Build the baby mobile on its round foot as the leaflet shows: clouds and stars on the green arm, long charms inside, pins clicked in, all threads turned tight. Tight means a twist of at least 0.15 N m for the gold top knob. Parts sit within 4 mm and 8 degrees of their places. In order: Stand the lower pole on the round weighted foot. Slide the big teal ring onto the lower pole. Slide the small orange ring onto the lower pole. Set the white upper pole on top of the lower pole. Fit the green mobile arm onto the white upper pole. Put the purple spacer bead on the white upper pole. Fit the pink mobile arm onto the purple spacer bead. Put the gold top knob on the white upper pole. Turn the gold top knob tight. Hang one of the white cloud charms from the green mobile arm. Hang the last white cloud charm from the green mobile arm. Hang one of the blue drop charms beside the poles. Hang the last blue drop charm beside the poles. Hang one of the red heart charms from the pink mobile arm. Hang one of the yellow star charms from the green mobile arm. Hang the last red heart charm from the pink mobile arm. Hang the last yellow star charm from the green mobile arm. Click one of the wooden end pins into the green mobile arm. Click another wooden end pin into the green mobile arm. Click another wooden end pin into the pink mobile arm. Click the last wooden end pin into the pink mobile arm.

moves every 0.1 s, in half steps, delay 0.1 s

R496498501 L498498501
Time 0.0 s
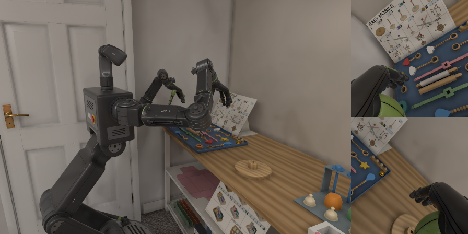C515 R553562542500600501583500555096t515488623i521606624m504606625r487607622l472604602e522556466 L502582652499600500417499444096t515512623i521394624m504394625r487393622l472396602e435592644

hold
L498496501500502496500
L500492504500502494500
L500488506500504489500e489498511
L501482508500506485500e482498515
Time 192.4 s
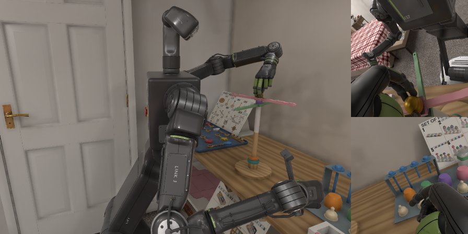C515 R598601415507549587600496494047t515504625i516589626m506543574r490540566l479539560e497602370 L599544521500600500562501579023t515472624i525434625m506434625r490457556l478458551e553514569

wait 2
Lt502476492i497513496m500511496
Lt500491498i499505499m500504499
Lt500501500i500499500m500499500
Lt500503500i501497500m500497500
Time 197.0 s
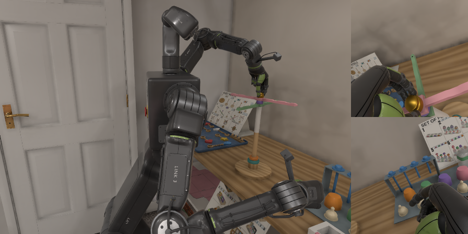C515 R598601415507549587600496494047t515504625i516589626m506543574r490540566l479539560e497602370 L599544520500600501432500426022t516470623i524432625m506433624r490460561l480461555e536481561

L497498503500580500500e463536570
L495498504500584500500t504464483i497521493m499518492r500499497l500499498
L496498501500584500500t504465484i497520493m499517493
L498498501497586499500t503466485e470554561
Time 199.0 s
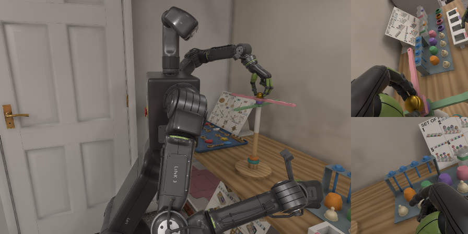C515 R598601416507549587600496494047t515504625i516589626m506543574r490540566l479539560e497602370 L598544520501600500425500566023t516471624i524432625m506433625r490457556l478458551e525506587

L498500501501514502500
L498500501501548502500
L498500501500576500500
L499500503500588500500e547526484
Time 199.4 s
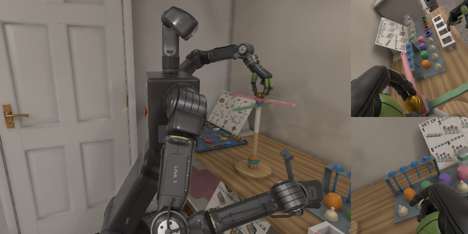C515 R598601415507549587600496494047t515504625i516589626m506543574r490540566l479539560e498602370 L598544520500600500442500581023t516471624i524432625m506433625r490457556l478458551e527508587

L498500501500576500500
L497498499500542500500
hold
hold
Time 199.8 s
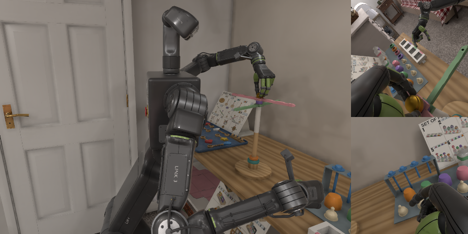C515 R598601416507549587600496494047t515504625i516589626m506543574r490540566l479539560e497602370 L598544520500600500481500598023t516471624i524432625m506433625r490457556l478458551e536512584

hold
hold
hold
L498500501500538500500
L496500501500574500500e554504462
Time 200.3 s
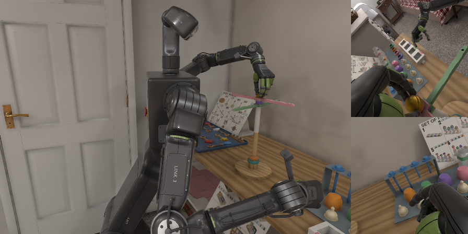C515 R598601416507549587600496494047t515504625i516589626m506543574r490540566l479539560e497602370 L598544520500600500481500598023t516471624i524432625m506433625r490457556l478458551e536512584

L500500500501588502500
L500498500503582501500
L497498499500552500500t499469487
L494498500500520500500
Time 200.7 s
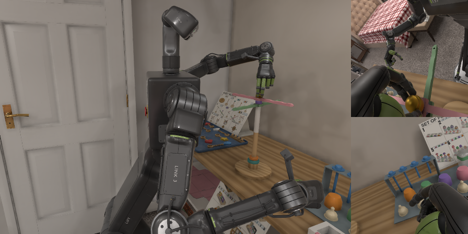C515 R598601416507549587600496494047t515504625i516589626m506543574r490540566l479539560e497602370 L599544521500600500538500592023t518471624i523432625m506434625r490457556l478458551e548514574

hold
hold
Lt497468487
hold
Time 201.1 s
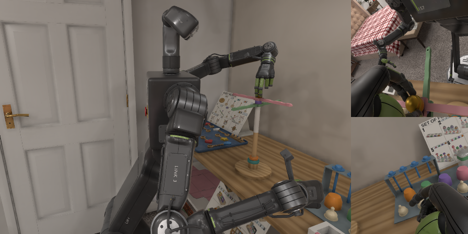C515 R598601416507549587600496494047t515504625i516589626m506543574r490540566l479539560e497602370 L598544521500600500546501589023t518471624i523432625m506434625r490457556l478458551e549514573

hold
hold
Lt496469487i498517495m500514494
Lt497484495i499509498m500507497
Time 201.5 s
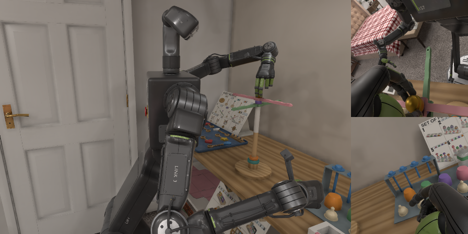C515 R598601415507549587600496494047t515504625i516589626m506543574r490540566l479539560e497602370 L598544520500600500546501589023t518471624i523432625m506434625r490457556l478458551e549514573

Lt501500500i500501500m500501500
Lt500502500i500498500m500498500
L498500501t500503500i500496500m500496500
Lt498507500i500493500m500492500r500501502l500501501
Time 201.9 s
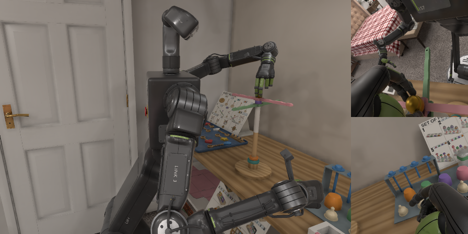C515 R598601415507549587600496494047t515504625i516589626m506543574r490540566l479539560e497602370 L598544521500600500546500589026t519473624i523431626m506433625r490457556l478458551e549514573

Lt497508500m500492500r500500504l501502505
Lt497505500i500499500m500497500r500501505l500501503
Lt498501500i500502500r500501503l501502503
L498498501500480500500r500503504l501502503e485494512
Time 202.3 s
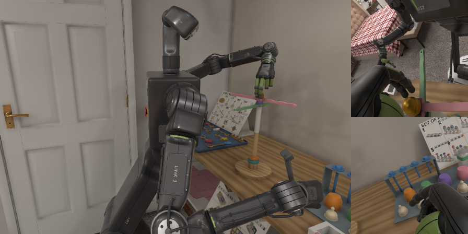C515 R598601416507549587600496494047t515504625i516589626m506543574r490540566l479539560e497602370 L598544521500600500546500589041t516481624i523425626m506425625r490458560l478460555e549514573

L498498501500446500500
L496496501500424500500r500501503
L494496500499416498500r500500502l500500501e437490548
L496498500499414498500
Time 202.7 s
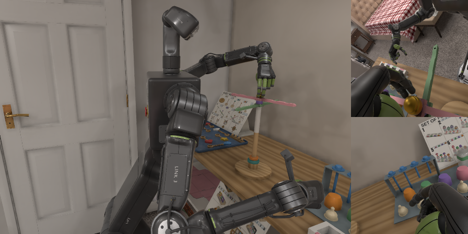C515 R598601415507549587600496494047t515504625i516589626m506543574r490540566l479539560e497602370 L598544520499600500514500599039t515480624i523427626m506426625r490460564l479462558e543513579

L497498499499414498500r500499501l500499501
L499496498499416498500e447478525
L497496499500414500500r500500501l500499501
L497498499498414501500
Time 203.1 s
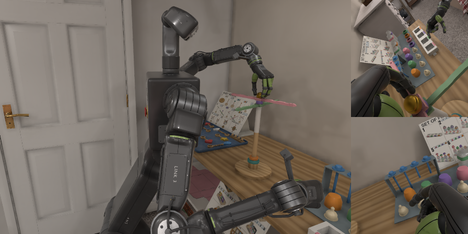C515 R598601416507549587600496494047t515504625i516589626m506543574r490540566l479539560e497602370 L598544520500600501452499588039t515480624i523427626m506426625r490460565l479461559e530510586

L497498499497414499500e473462496
L497496499499434498500
L497496499499468498500
hold
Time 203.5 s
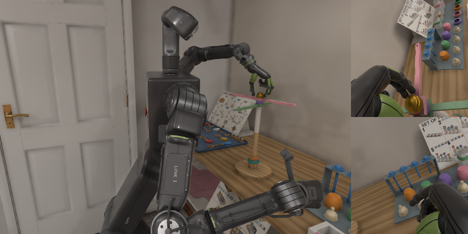C515 R598601416507549587600496494047t515504625i516589626m506543574r490540566l479539560e497602370 L598544520500600500411500546039t515480624i523427626m506426625r490460566l478461559e524502586

hold
hold
Lt500490500i500506500m500510501
L497498499
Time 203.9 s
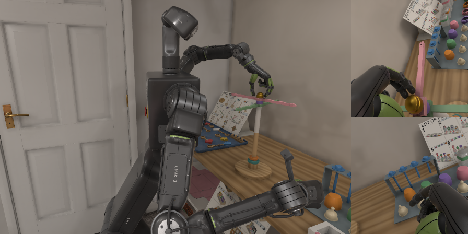C515 R598601416507549587600496494047t515504625i516589626m506543574r490540566l479539560e497602370 L598544520500600500409500543039t515480624i523427626m506426625r490460566l478461559e524502586

Lt500496500i500506500m500505500
Li500502500m500502499
Lt501483495i499508497m500509496r500500498l500500499
Lt503467488i498515495m500516493r500500497l501500497
Lt505458480i497521492m499520490r500500497
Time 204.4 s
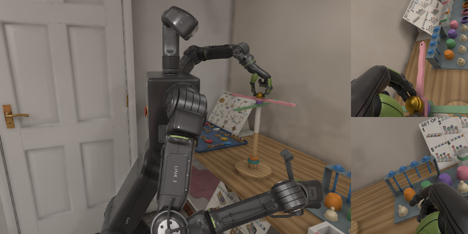C515 R598601416507549587600496494047t515504625i516589626m506543574r490540566l479539560e497602370 L598544520500600500410500543025t515473624i524433625m506435625r490460565l478461559e524502586

Lt504465485i498518494m499517492r500500497l501499497
Lt503469487i498516495m499516493r500500497
Lt503472489i498515495m500514494r500500497l500500498
L498498501500520500500t503474491i498514496m500513495r500500497l500500498
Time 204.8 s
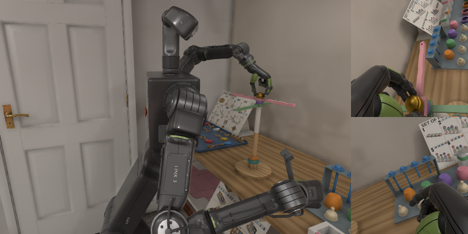C515 R598601416507549587600496494047t515504625i516589626m506543574r490540566l479539560e497602370 L598544520500600500410500543023t515472624i524433625m505435625r490460561l479460555e524502586

L496498501501556502500t502476491i498513496l500500498
L496498501501580502500t502477492m500512495r500499497l500499498e521532505
L498498501500590500500t500476491l500499498
L498498501499592498500t498473490i498516495
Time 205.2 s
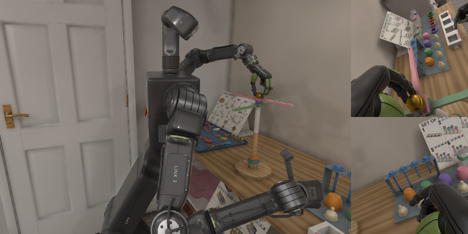C515 R598601416507549587600496494047t515504625i516589626m506543574r490540566l479539560e497602370 L598544520499600500436499577022t520472624i523432625m505438624r490460558l479459553e526507587

L496498501499592498500t496469487i498518494m500511495r500499499l500499499
L496496500500570500500t496466485i498521493m500512494e544508474
L497496499500536500500i499522493r499499499
L496496500t495466485r499499499
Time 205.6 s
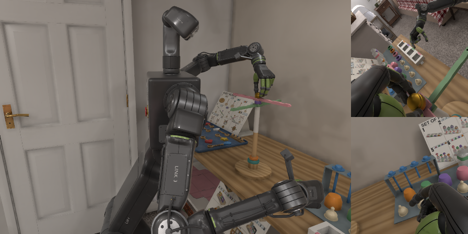C515 R598601416507549587600496494047t515504625i516589626m506543574r490540566l479539560e497602370 L598544520499600499487500599021t521471624i522431625m505438624r490459557l478458551e536512584

Lt494467486m500512495r500498499
Lt493469487i498521493m500510496
Lt492471488i498520494m501509497r500499500
L497498499500498500500t491472489i498519494m501507497
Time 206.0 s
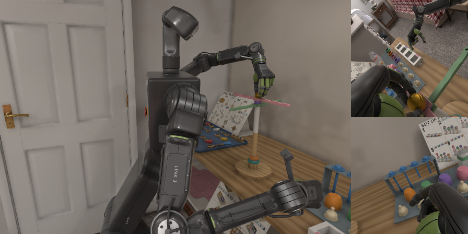C515 R598601416507549587600496494047t515504625i516589626m506543574r490540566l479539560e497602370 L598544521500600499488501599021t521471624i524431625m505439624r490457556l478458551e536511583

L497498499500478500500t491474489
L496498500502456499500t490475490i498518495m500506497
L494498500500450500500t491476491i498517495
L496498500500456500500t494477491i498516495
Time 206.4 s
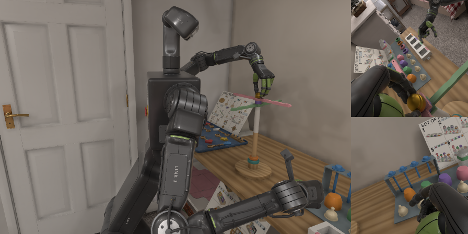C515 R598601416507549587600496494047t515504625i516589626m506543574r490540566l479539560e497602370 L598544520500600500466500594021t515471624i524431625m506437624r490457556l478458551e533511585

L498498501500472500500
Lt500476491m501509496
hold
Lt502475491i498516495m500511496
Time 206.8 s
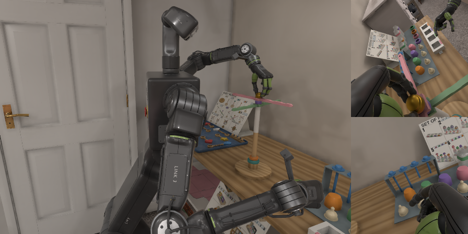C515 R598601416507549587600496494047t515504625i516589626m506543574r490540566l479539560e497602370 L598544520500600499450501587021t511470623i524432625m506436625r490457556l478458551e529510587

hold
L496498500501498502500
L496498500501486502500e493486498
L497498499500474500500t503475491m500510496
L496498501500470500500
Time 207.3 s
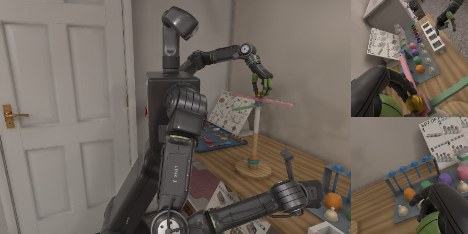C515 R598601416507549587600496494047t515504625i516589626m506543574r490540566l479539560e497602370 L598544520500600500446500584021t511471623i525433625m506437625r490457556l478458551e529509587

L496498501500472500500t505476491
L498498501500484500500
Lt507476492i497514496
hold
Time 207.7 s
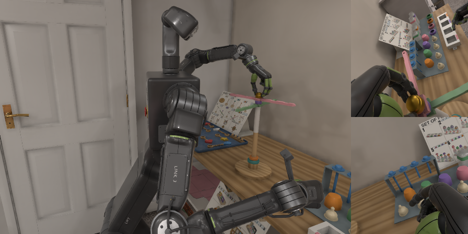C515 R598601416507549587600496494047t515504625i516589626m506543574r490540566l479539560e497602370 L598544520500600499431500573021t510470623i525433625m506436625r490457556l478458551e526507588

hold
Lt507477492m500509497
hold
L496498500502496499500
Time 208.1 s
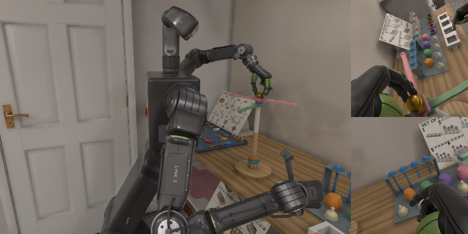C515 R598601416507549587600496494047t515504625i516589626m506543574r490540566l479539560e497602370 L598544520500600499431500573021t512471623i525433625m506437625r490457556l478458551e526507588

L496498501502490499500
L498498501500490500500t506478492m499508497
Lt506478493
L497498499500498500500t506479493m500507498
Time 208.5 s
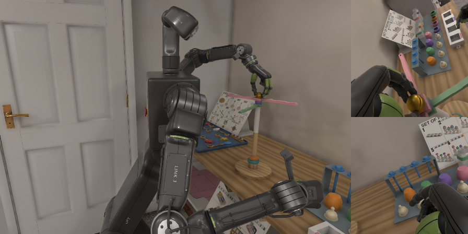C515 R598601416507549587600496494047t515504625i516589626m506543574r490540566l479539560e497602370 L598544521500600500428500569021t513471624i525433625m506437625r490457556l478458551e525506588

Lm500506498
hold
hold
L498498501500510500500
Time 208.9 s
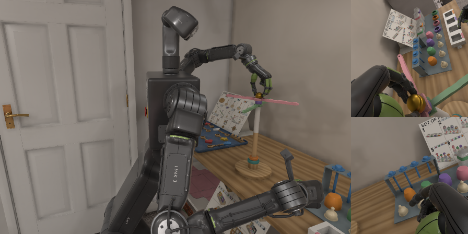C515 R598601416507549587600496494047t515504625i516589626m506543574r490540566l479539560e497602370 L598544520500600500427500568021t514471624i525432625m506438625r490457556l478458551e525506588

L498498501500520500500
L498498501500516500500
hold
L497498499500502500500
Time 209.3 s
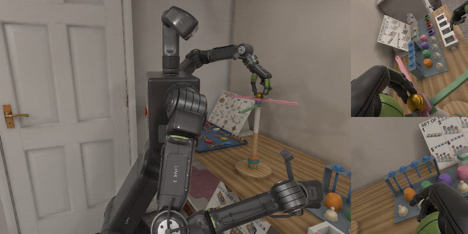C515 R598601416507549587600496494047t515504625i516589626m506543574r490540566l479539560e497602370 L598544521500600500434500575021t516471624i525432625m506438625r490457556l478458551e526507588

hold
hold
Lt504482494i497513496m500504498
Lt502492498i499506498m500502499
Lt500501500i500499500m500499500
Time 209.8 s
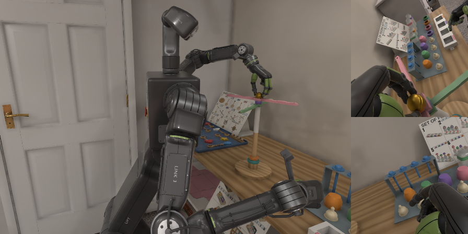C515 R598601416507549587600496494047t515504625i516589626m506543574r490540566l479539560e497602370 L598544520500600500435500576021t516471624i524432625m506438625r490457556l478458551e527508587

Lt499503500i501498500m500497500
Lt499504500i500496500m500495500
Lt499507500i500493500m500489500r500502503l501502502
Li499496500m500492500r500503504l500501502
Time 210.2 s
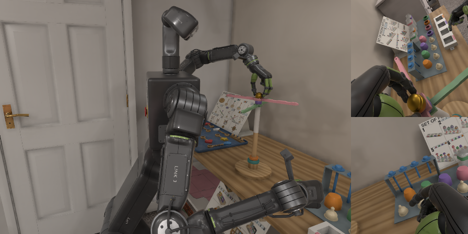C515 R598601416507549587600496494047t515504625i516589626m506543574r490540566l479539560e497602370 L598544520500600500435500576028t516475624i525429625m506435625r490457556l478458551e527508587

Lt500503500i499500500r500502507l500502505
Lm500499501l500501504
Lr500500504
Lr500500502l500500502
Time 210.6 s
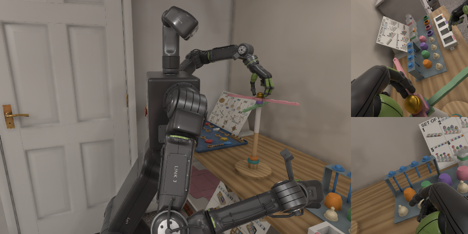C515 R598601416507549587600496494047t515504625i516589626m506543574r490540566l479539560e497602370 L598544520500600500435500576038t515480624i524426625m506427625r490460563l478460556e527508587

Lr500500502
Ll501500502
Lr500500501
L496490501
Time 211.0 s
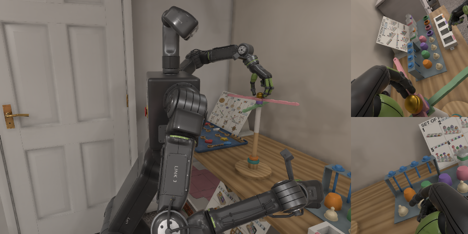C515 R598601416507549587600496494047t515504625i516589626m506543574r490540566l479539560e497602370 L598544520500600500435500576038t515480624i524426625m506427626r490460565l478461558e527508587

L496464500
L495434498499502498500e498474490
L491408495491512495500e498476490
L488398492482522492500e499490496
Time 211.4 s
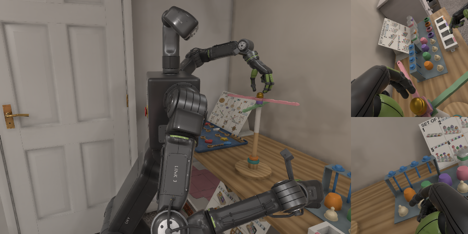C515 R598601416507549587600496494047t515504625i516589626m506543574r490540566l479539560e497602370 L598537520500600499435501576038t515480624i524426625m506427626r490460566l479461559e526505586

L482404486470534488500e501510504
L477412485460542486500e504524509
L473414496454542486500e504532511
L465412505448540488500e507542512
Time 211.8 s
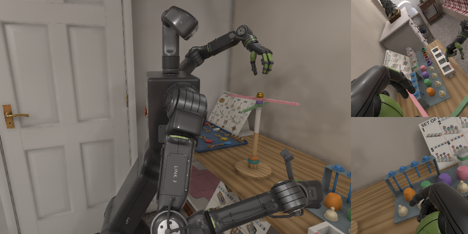C515 R598601415507549587600496494047t515504625i516589626m506543574r490540566l479539560e497602370 L595516517506597478455523587038t515480624i524426625m506427626r490460566l479461559e527506587

L456412519443534492500e507558517
L446416538441524497500e498568522
L438430561439514503500e476582531
L435452575443504507500e454588535
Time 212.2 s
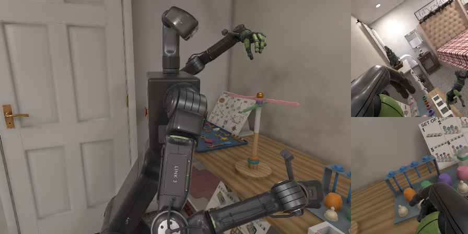C515 R598601415507549587600496494047t515504625i516589626m506543574r490540566l479539560e497602370 L586497519503580440479559578038t515480624i524426625m506427626r490460566l479461559e527517590

L444488571459494512500e442576533
Re499494503 L453514561475486514500e434564528
Re501500502 L461524554482484514500e433558520
L468524545485486512500e442550512
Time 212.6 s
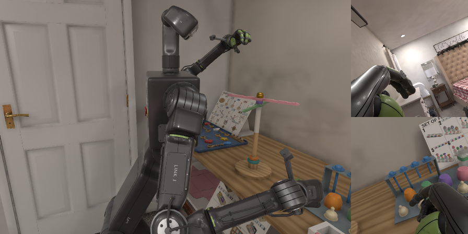C515 R598600416507549587600496494047t515504625i516589626m506543574r490540566l479539560e497601370 L574491534502557418472579554038t515480624i524426625m506427626r490460566l479461559e515533597

L476520533493488509500e454532507
L482518524497490508500e459518505
L483520524497490508500e458520503
L482520524496490506500e462520502
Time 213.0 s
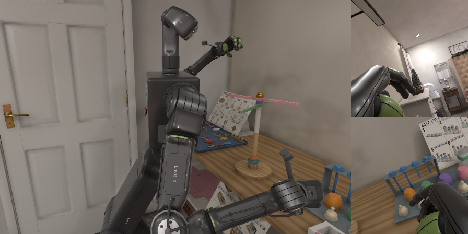C515 R598601416507549587600496494047t515504625i516589626m506543574r490540566l479539560e497602370 L569496542506551414462581545038t515480624i524426625m506427626r490460566l479461559e503541600

L482520524496490506500e460520501
L482518524497490508500e463518499
L480522525498490507500e471532496
L479528530498488507500e486556491
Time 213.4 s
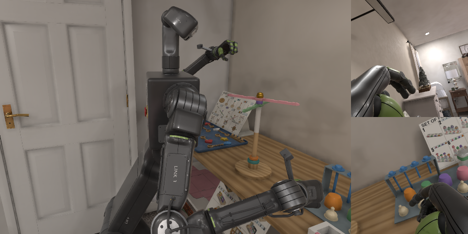C515 R598600416507549587600496494047t515504625i516589626m506543574r490540566l479539560e497602370 L566501548511548413454580539038t515480624i524426625m506427626r490460566l479461559e495545600

L476532533499486509500e496574484
L476532533499484509500e501572480
L477536535497484510500e494564479
L467552547500478515500
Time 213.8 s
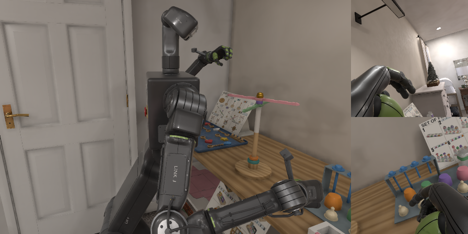C515 R598600416507549587600496494047t515504625i516589626m506543574r490540566l479539560e498602370 L561507555518548414445577532038t515480624i524426625m506427626r490460566l479461559e493560597

L458572562501470519500
L457570560503470518500
L466554545503478514500
L481530523503488507500
